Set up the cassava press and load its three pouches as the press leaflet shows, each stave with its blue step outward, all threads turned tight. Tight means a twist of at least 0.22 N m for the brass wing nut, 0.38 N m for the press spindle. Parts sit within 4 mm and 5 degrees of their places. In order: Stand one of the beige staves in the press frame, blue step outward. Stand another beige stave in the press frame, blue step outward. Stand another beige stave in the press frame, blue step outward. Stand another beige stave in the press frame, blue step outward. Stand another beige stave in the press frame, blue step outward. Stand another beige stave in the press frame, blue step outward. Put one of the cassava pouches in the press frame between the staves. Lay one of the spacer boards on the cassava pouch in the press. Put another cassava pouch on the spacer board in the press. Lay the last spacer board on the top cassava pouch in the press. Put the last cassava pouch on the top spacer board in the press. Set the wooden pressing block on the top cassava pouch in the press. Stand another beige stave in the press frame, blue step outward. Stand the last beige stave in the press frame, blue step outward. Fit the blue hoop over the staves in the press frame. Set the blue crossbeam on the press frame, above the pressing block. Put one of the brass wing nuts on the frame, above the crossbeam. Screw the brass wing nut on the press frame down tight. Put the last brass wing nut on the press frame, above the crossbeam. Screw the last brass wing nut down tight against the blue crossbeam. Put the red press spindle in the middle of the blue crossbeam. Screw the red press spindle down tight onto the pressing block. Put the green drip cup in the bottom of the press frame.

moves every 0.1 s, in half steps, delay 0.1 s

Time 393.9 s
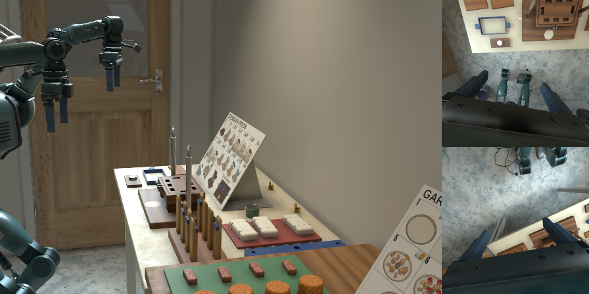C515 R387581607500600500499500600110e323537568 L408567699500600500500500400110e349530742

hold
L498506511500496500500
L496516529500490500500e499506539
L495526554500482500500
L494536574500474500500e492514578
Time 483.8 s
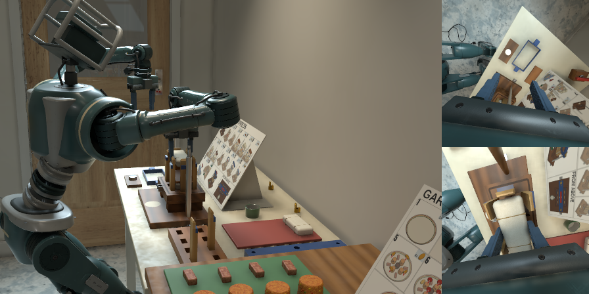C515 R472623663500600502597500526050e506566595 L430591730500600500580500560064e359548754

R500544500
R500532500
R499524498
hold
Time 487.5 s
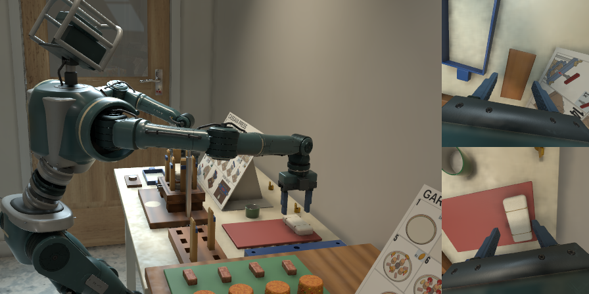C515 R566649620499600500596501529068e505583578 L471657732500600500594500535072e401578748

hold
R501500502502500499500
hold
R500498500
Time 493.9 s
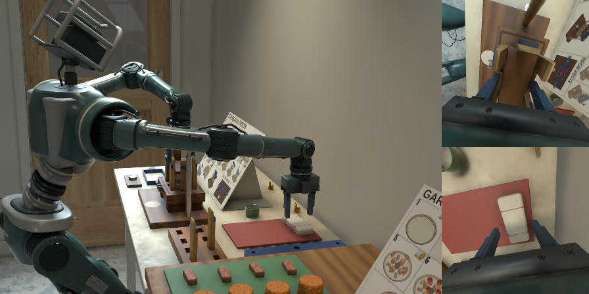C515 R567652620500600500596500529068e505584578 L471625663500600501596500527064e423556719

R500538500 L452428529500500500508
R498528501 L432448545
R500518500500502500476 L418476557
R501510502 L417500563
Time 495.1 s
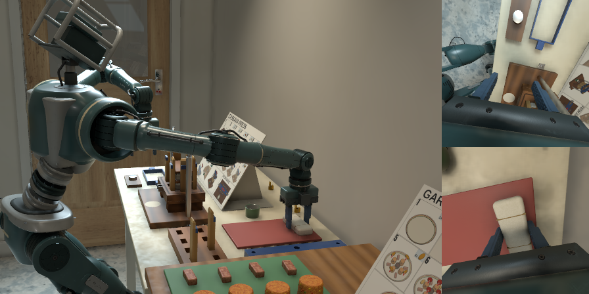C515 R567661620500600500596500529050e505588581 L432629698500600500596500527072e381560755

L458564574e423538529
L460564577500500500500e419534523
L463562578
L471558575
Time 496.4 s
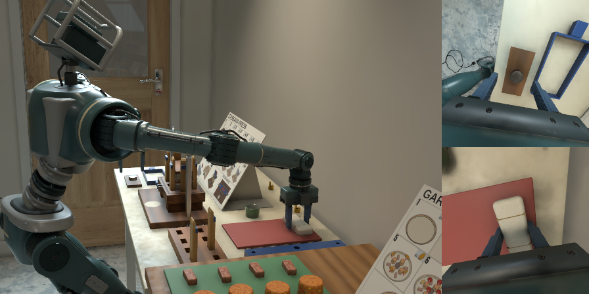C515 R567661620500600500596500529050e505588581 L419652726500600500596500527072e356572760

R478466510e496472476
R456446520
R436438530 L498500501
R424436534
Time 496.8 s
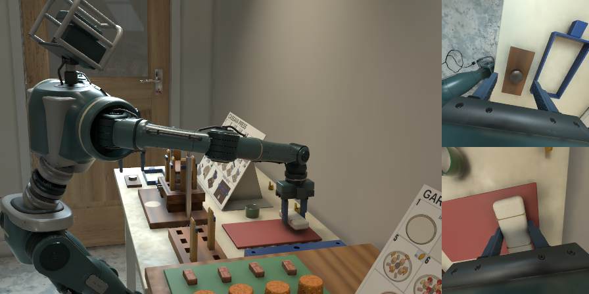C515 R560653623501600500596499529050e504582574 L419652726500600500596500527072e356572760

R421434536501502502500
R421434536
R419434537
R417436538
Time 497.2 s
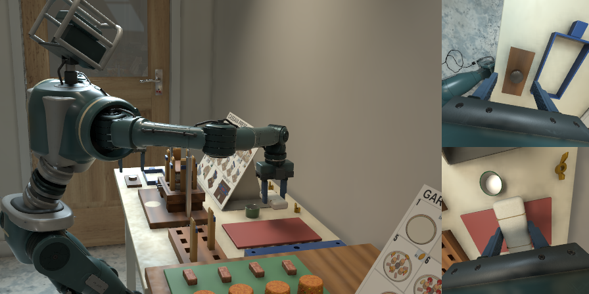C515 R544640630501600500596499528050e503577568 L419652726500600500596500527072e356572760

R416440537
R415444538
R414446540501502502500
R412450542e503474519
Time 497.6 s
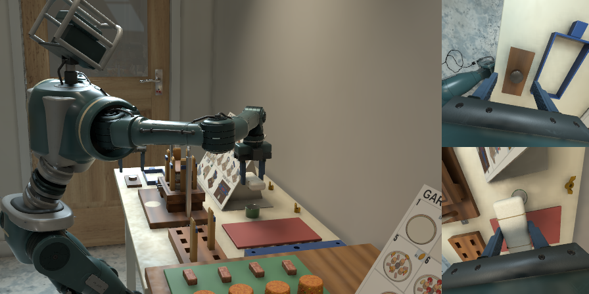C515 R526628638501600500596499528050e502573567 L419652726500600500596500527072e356572760

R412450542
R411452540
R410452541498502501500
R408458542
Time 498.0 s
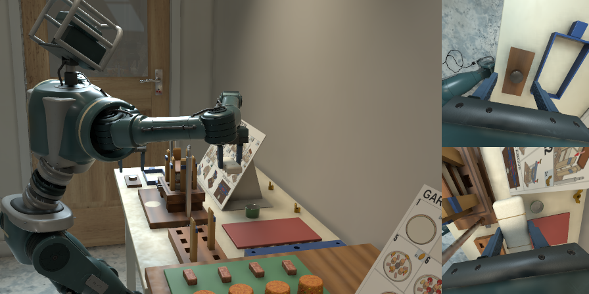C515 R510619645501600500596499527050e503569571 L419652726500600500596500527072e356572760

R408464542
R405472542501500502500e504470553
R403480543e502472561
R410488541e500474565
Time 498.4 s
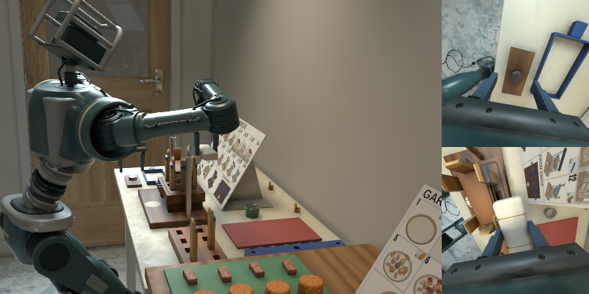C515 R489611655500600500596500527050e504562585 L419652726500600500596500527072e356572760

R417494538e498476562
R438498529e497484550
R461500517500502500500
R481500508
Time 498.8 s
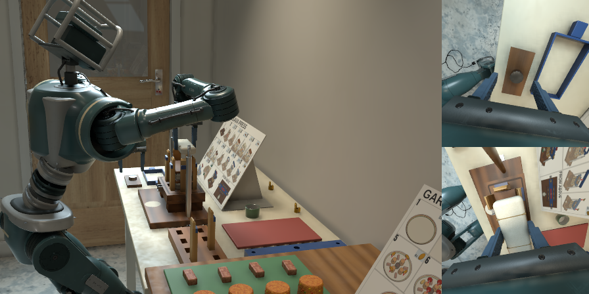C515 R473609663500600500596500527050e504559595 L419652726500600500596500527072e356572760

hold
hold
hold
R502508499
R502516499
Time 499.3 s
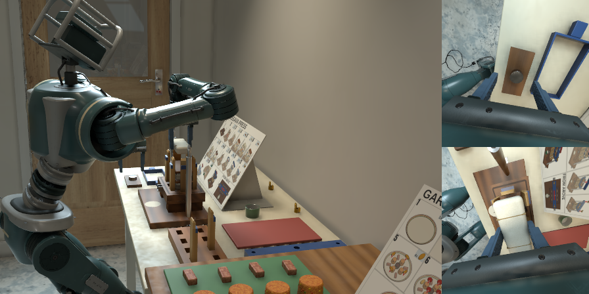C515 R472609663500600500597500526050e504559596 L419652726500600500596500527072e356572760

R500522500
R500522500
R500528500
R500534500
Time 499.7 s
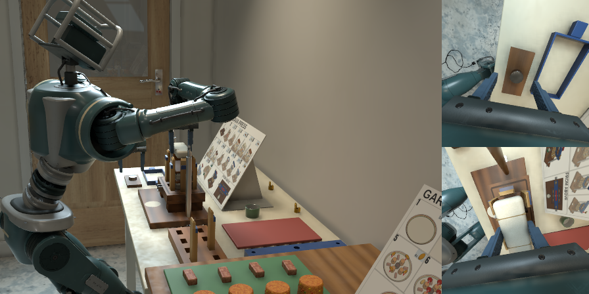C515 R472614663500600500597500526050e505561596 L419652726500600500596500527072e356572760

R500538500
R499534498
R500526500
R500518500
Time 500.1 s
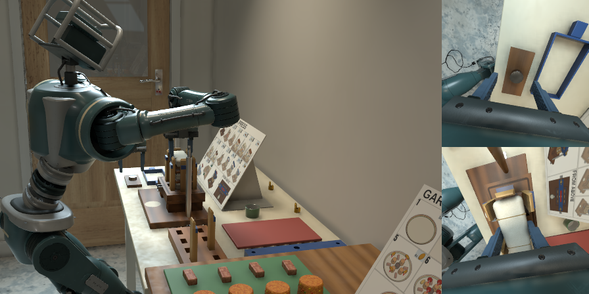C515 R472622663500600500597500526050e505565597 L419652726500600500596500527072e356572760

R500510500
hold
hold
R500502500503500501511
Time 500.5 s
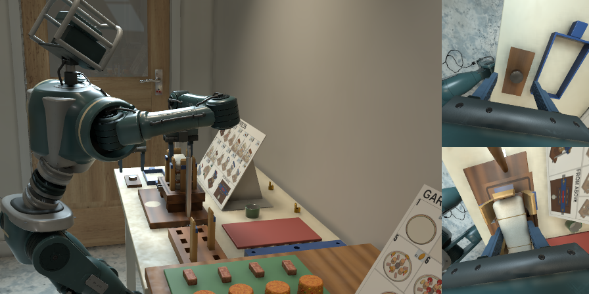C515 R472624663501600500597500526050e505566597 L419652726500600500596500527072e356572760

hold
R500502500500500500500
hold
R500488500 L503508501
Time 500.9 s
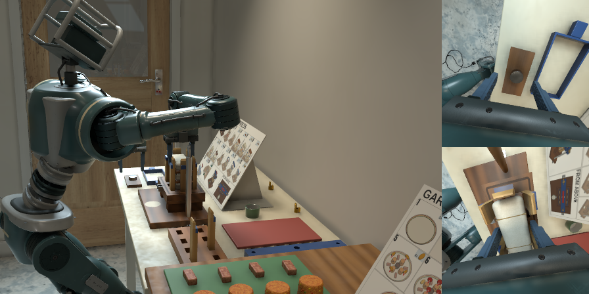C515 R472624663501600500597500526061e505566596 L419652726500600500596500527072e356572760

R500466500 L504522499
R504442488500506500500 L504536499
R510426465500518500500e492464455 L503542501
R519424439500532500500e488466428 L500538500
